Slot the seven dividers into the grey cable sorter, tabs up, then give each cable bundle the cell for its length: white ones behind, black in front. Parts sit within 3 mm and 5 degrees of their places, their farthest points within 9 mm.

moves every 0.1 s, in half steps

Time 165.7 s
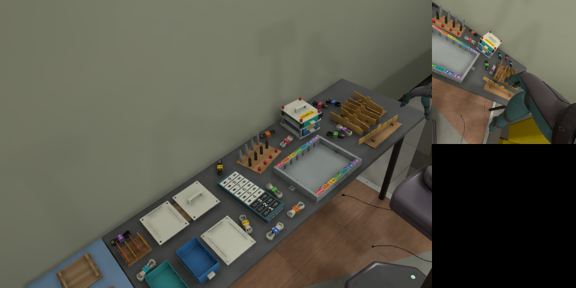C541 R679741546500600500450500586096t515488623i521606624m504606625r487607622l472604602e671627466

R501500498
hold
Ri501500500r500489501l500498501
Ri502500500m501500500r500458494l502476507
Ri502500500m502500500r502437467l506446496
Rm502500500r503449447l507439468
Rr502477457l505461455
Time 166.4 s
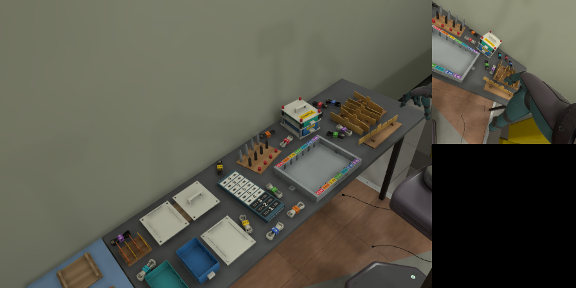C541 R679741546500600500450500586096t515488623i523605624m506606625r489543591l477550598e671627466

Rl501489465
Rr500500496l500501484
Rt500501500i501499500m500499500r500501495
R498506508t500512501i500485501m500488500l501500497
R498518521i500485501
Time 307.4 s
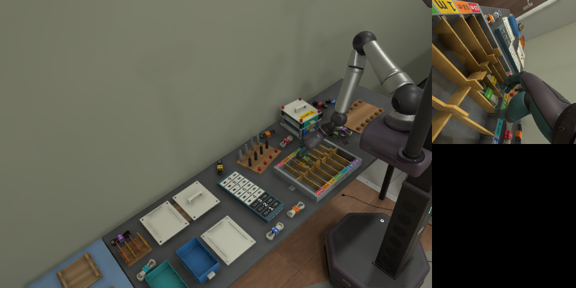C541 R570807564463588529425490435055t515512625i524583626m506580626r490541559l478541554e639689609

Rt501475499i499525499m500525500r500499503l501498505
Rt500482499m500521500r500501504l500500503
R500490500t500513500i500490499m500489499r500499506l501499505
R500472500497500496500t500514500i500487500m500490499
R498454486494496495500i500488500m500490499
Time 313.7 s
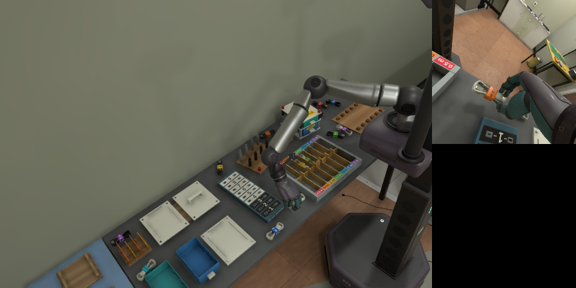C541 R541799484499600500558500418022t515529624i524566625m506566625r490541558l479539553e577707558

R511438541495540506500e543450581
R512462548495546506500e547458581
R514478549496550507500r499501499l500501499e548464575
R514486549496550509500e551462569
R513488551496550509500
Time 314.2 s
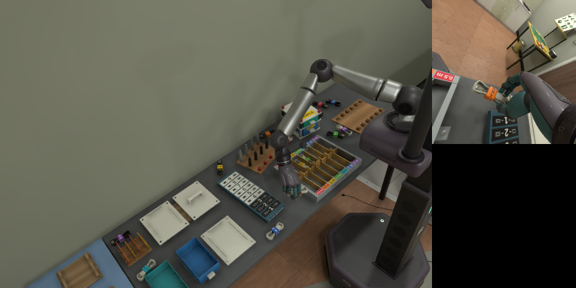C541 R543793493494600498529500404022t515529624i524566625m506566625r490542557l478541551e586697574

R513490551496550509500r500501499l500501499
R514490554497552510500
R516490554497552512500
R516490559498550513500
R515488561500550513500
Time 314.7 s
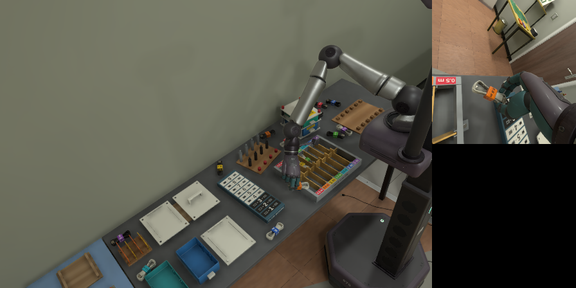C541 R545791504486599500495499400022t515529624i524566625m506566624r490542556l478542551e596688584

R516488563501550512500
R516488563501550512500
R517490566503550512500
R518490569504550515500
R518490573506550516500
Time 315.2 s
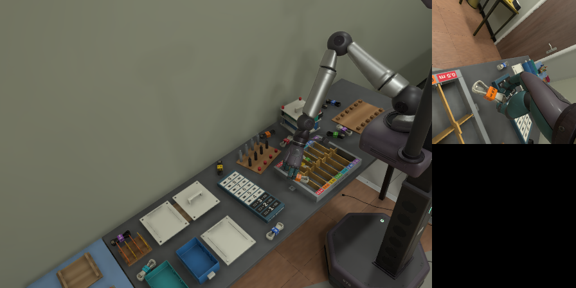C541 R547789517479597507462499408022t515529624i524566625m506566624r490542556l478542551e604674585

R518490578506550516500
R520490583508548515500
R521490590510548516500
R523490600512548517500
R523492609514546518500
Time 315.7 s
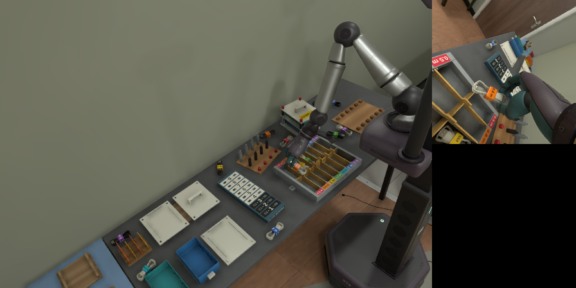C541 R550788535473594520434497425022t515529624i524566625m506566624r490542556l478542551e608662579

R524512610514542516500
R523532600515536514500
R516546572511524510500e480540519
R509546540508514506500e477546520
R507534517e483536516
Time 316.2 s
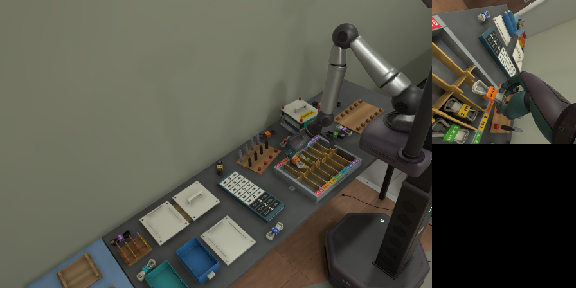C541 R553794551471590533421497439022t515529624i524566625m506566624r490542556l478542551e607664580

Re489520508
hold
hold
hold
R503508499500498500500
R503518499
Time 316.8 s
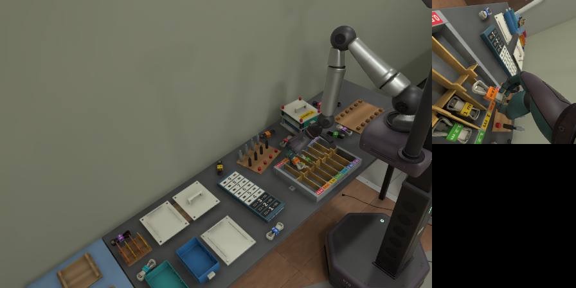C541 R553796551471590534421497439022t515529624i524566625m506566624r490542556l478542551e606667581

R504530497
R504536497
R505538498
R504538500
R503534499
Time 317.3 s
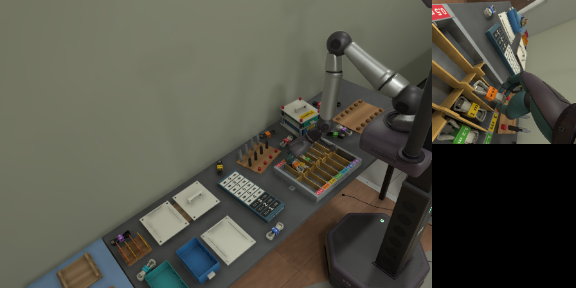C541 R553803551471590533421497439022t515529624i524566625m506566624r490542556l478542551e603674583

R503530499
R503520499
hold
hold
R503500499
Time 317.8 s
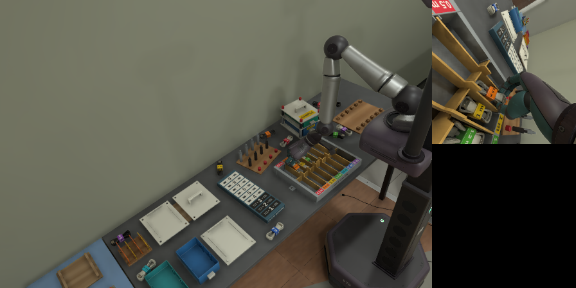C541 R553807551471590533421497439022t515529624i524566625m506566625r490542556l478542551e601678584

R503500499
hold
Rt502519494i499490497m500491497r500501500
Rt501507498i500496499m500497499r500501500
Rt500499500i500501500m500501500r500499500
Rt500497500i500503500m500503500r500499500
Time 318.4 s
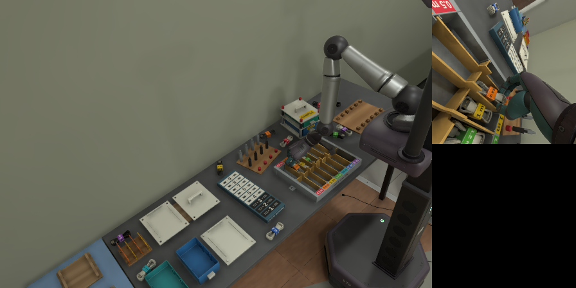C541 R553807551471590533421497439025t515527624i524567625m506567625r490542556l478542551e601678584

Rt500496500i500506500m500505500
Rt500482500i500518500m500517500r500499504l500498504
Rt501473500i501527501m500525501l500499503
Rt501468499i501545495m500530500r500499507l501498506
Rt501479499i500526497l501499503
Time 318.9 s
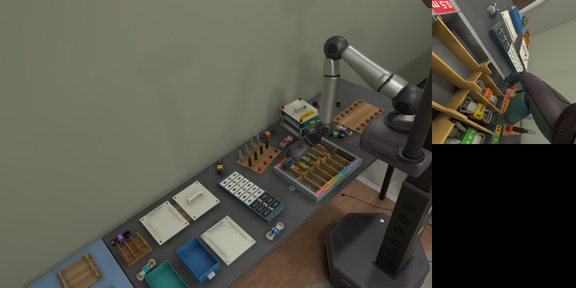C541 R553807551471590533421497439090t515496624i525604624m506598626r490541562l478540555e601678584

R502496501t500501501i499497501m501490500r500499506l501499505
R502478501498500499500t499513500i499479503m501488500
R497460501495500496500m500489500r500500502
R468446502492506494500t500508499i500489500m500488499
R432446503490514493500t500512500i500488500m500488500
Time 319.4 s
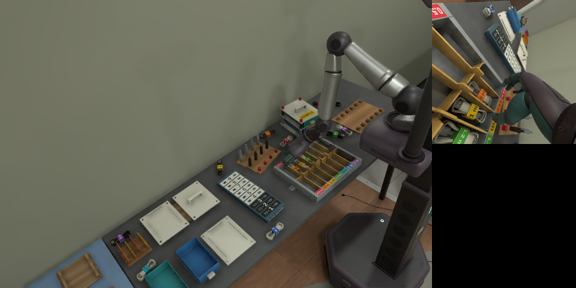C541 R551801551473591531420497440062t515507624i524586625m506582625r490540566l479539559e603673583

R394458502486522491500t500514500i500488500m500488500
R375474497486528489500t500512500i500489500m500495500
R370486483483536489500t500503500i500495500m500497500
R378492467484540492500t500502500i500497500
R398494448484544492500t500502500i500498500m500497500
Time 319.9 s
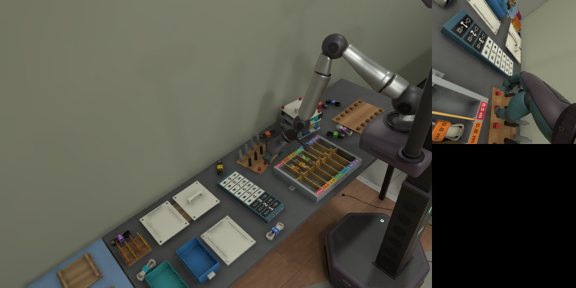C541 R528798549486596526409498459040t515519624i523574625m506574625r490540566l479539559e595669570

R416494435485546495500t501511498i500494499m500494498r500500498l500500498
R432494425485546495500t500501500i501500500m500500499r499500500l500500501
R446496418486548497500i500502500m500502500l500500501
R461496410486548497500r500500501e463496348
R477496402487548498500e474498343
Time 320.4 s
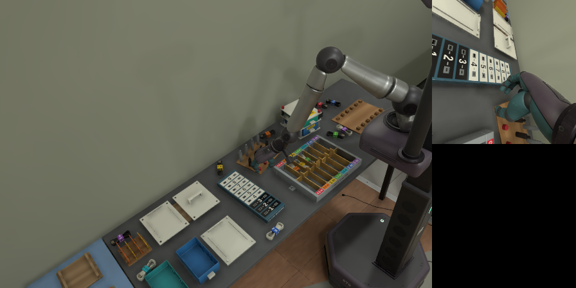C541 R516798533497598518401499489037t515521624i524573625m506573625r490540566l479539560e584668543

R488496396488548501500e486500337
R498498390488548501500e496504334
R506498387490548502500e506506341
R512498384490548502500e514510362
R518498382490550502500
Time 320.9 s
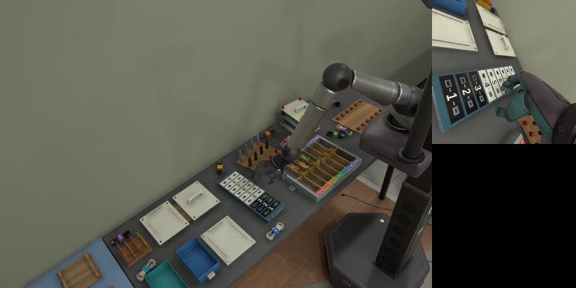C541 R515798511501599511402499522038t515521624i524573625m506573625r490540566l479539560e583668514

R523500380490550502500
R531500377490550502500
R534500374490550502500
R540500373490548502500
R542502372492548503500
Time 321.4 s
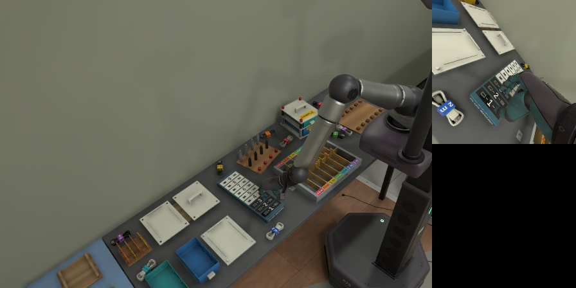C541 R521798487502600504415499553038t515521624i524574625m506573625r490540566l479539560e585671500

R543508376492546503500e508538433
R538514385494542504500
R530524415496532503500
R519528447496520503500
R510522474
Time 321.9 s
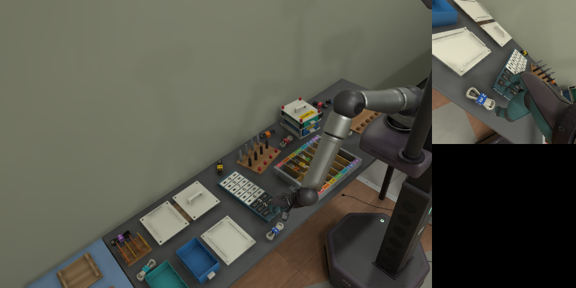C541 R526802468500600501430500571038t515521624i524574625m506573625r490540566l479539560e586679488

hold
R504504497
R502500501500500500500
R502500501
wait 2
R501514503
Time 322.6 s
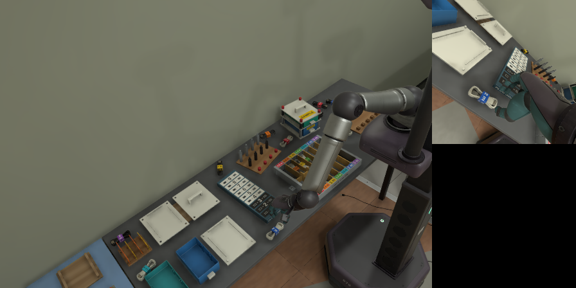C541 R527803468500600500430500572038t515521624i524574625m506573625r490540566l479539560e586680487

R501530503
R503550504
R501558503
R504556502
R502544501
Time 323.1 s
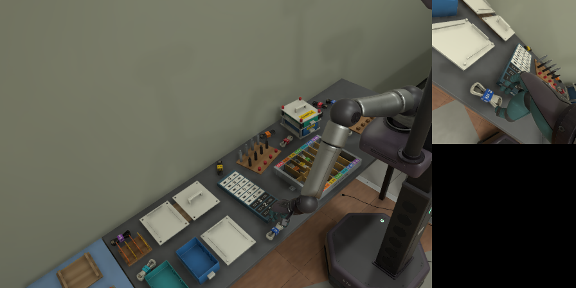C541 R527812468500600500430500572038t515521624i524574625m506573625r490540566l479539560e584687486

R502528501
hold
hold
hold
hold
Rt500507500i500494500m500495500
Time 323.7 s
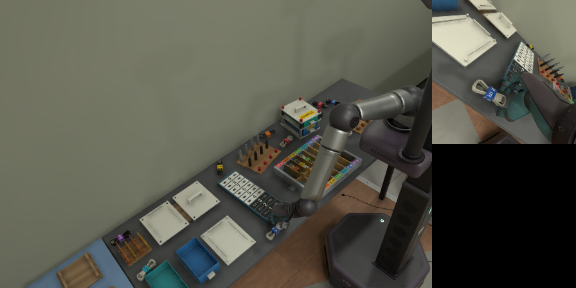C541 R527815468500600500430500572038t515521624i524574625m506573625r490540566l479539560e584691485

Rt500512500i500488500m500489500
Rt500508500i500491500m500492500
Rt501507498i500497499m500497499r500500499l500500499
Rt502518494i499494497m499495497r500500497l500500497
Rt503528490i498489496m499490495l501500497
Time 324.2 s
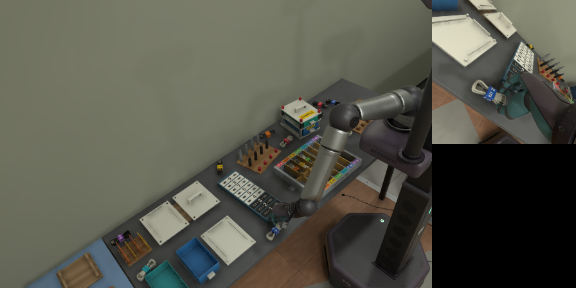C541 R527815468500600500430500572023t515528624i524567625m506566625r490540565l478539559e584691485

R502496501t503526490i498487496m499489495r500500497
R502480501t503526491i498486496m500488496r500500497l501501498
R502458501t503525491i498485496l501500498e509466504
R502424501r500500497l500500498e514440511
R504398506m500488495r500500497l500500498e519420520
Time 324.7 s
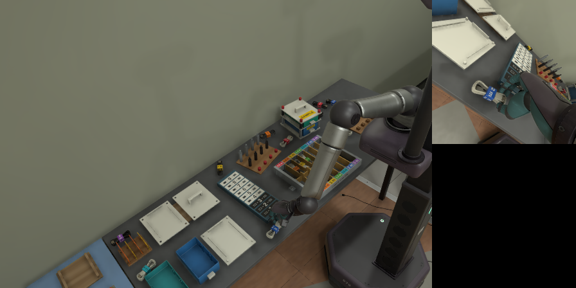C541 R527810468500600500430500572021t515530624i524567625m506566625r490540561l479539555e585686486

R509394536502490496500e520406536
R518406573504480495500r500501497l500501498e522402551
R525434608508470493500
R529458628510464494500
R533476638512460495500r500501499l500501499
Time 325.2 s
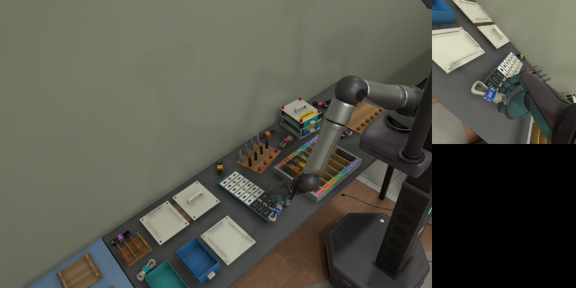C541 R529794482502600503421500562021t514530624i524567625m507566625r490541557l479541552e589668495

R535484642512458495500
R542488643512458493500
R548488644512458493500r499501499l500501499
R553488642514456494500
R559490640515456496500
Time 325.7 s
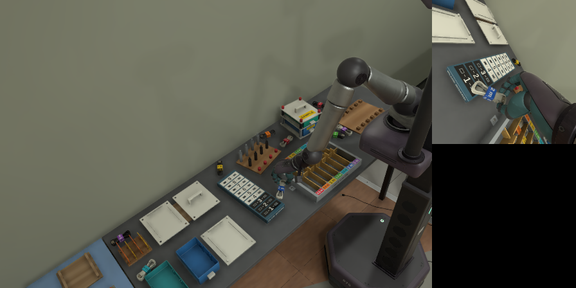C541 R537792510504599513407499537021t514530624i524567625m507566625r490542556l478542551e592658505

R565490636515454496500
R569490633514452498500
R571490628514452498500
R574490623513450500500
R579490616513450500500
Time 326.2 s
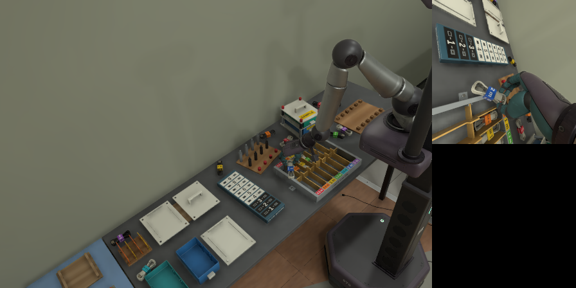C541 R549790537500597524400498506021t514530624i524567625m507566625r490542556l478542551e593653528

R583490612514450503500
R588490607514452503500
R591490605513452504500
R596490600513452504500
R600492596513450506500
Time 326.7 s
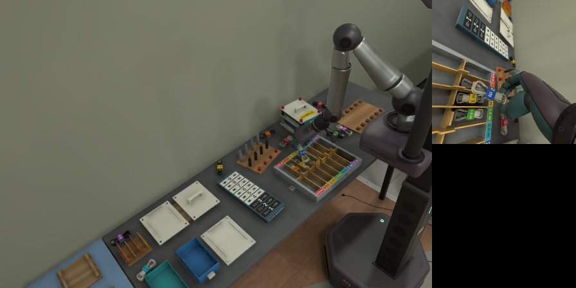C541 R565788559489594532404498474021t514530624i524567625m507566625r490542556l478542551e601651554

R606494589513450506500
R607498586513452506500
R603516577510456507500
R588536565508462506500
R563548544505472504500
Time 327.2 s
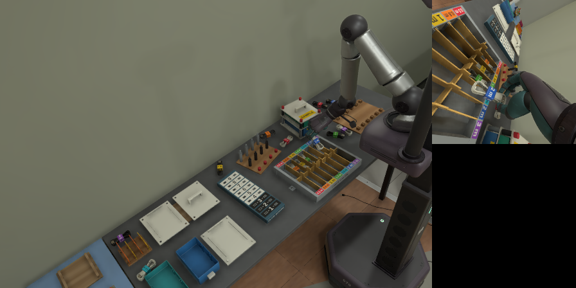C541 R584789576474590534416497446021t514530624i524567625m507566625r490542556l478542551e612655575

R535546524
R516532508
R508518502t504526490r500501500
hold
hold
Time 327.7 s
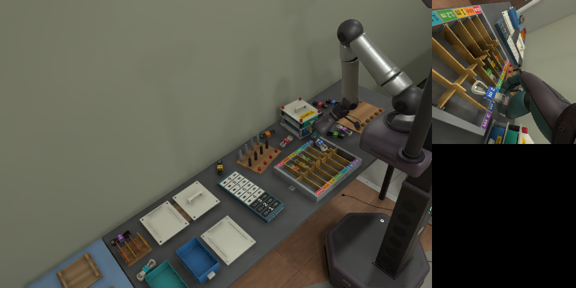C541 R588796579471590533420496440021t515530624i524567625m507566625r490543556l478542551e612662582

hold
hold
R503508499500502500500
R504516497499504502500
R504528497
R504534497499504502500
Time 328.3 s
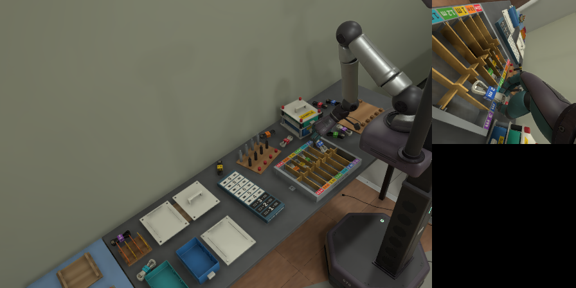C541 R588798579471590533420496441021t515530624i524567625m507566625r490543556l478542551e611664584

R503538499
R503538499
R503534499
R503530499
R504520497
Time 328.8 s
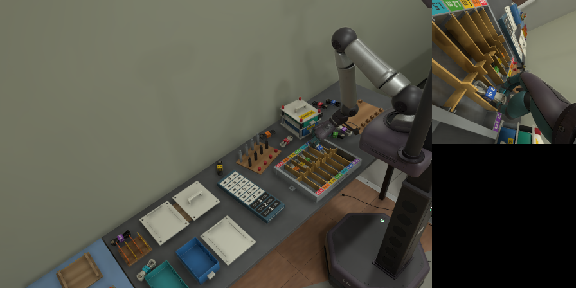C541 R588805579471590533419496442021t515530624i524567625m507566625r490543556l478542551e609673587

hold
hold
R501500498
hold
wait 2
Rt503519494i499489497m499491497
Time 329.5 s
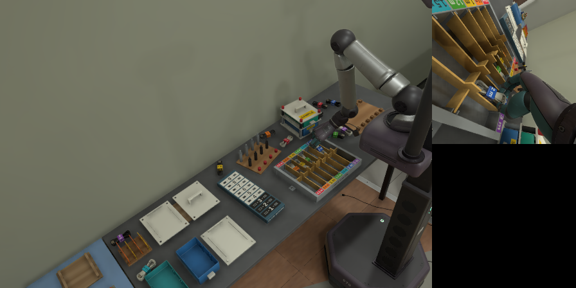C541 R588807579471590533419496442021t515530624i524567625m507566625r490543556l478542551e608674588

Rt501507498i499496499m500497499
Rt500499500i500501500m500501500
Rt500497500i500503500m500503500
Rt500496500i500505500m500505500
Rt501483500i500517500m500515500r500498504l501498503
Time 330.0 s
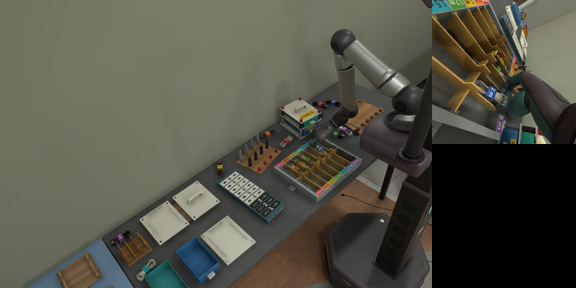C541 R588807579471590533419496442028t514526624i524568625m506569625r490543556l478542551e608674588

Rt501471500i501532499m500521501r500499504l501497504
Rt501470500i500539496m500528501r500498507l500499504
Rt500479499i499522498m500522501l500499502
R502498501t500501500i499499501m500495499r500499506l501499505
R502480501498500499500t500512500i500481502m500491499
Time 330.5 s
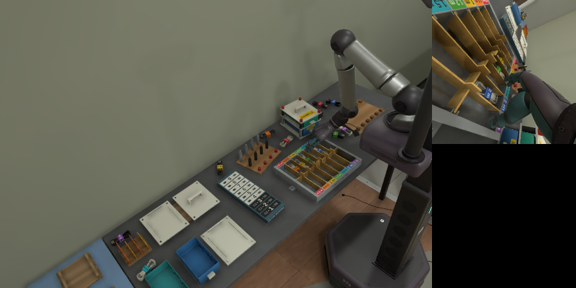C541 R588807579471590533419496442092t515494624i523606624m506598626r490540564l478539556e608674588

R505460504495500497500m500491499r500500502
R525448526488500492500t500510500i500489500m500488500l500500501
R551448551484500488500t499511500i500488500m500488500
R577460580481502484500t500512500i500487500m500488500
R595476597478502481500t500510500i500488500
